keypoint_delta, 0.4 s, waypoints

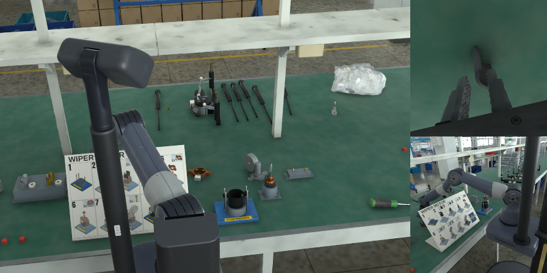R -433 1145 1623, -14 93 33, -91 0 -41, 24. Base. Camera 1200, -1 53 85, 100 2 0

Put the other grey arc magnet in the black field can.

R501502501476500489520500508 B500500500
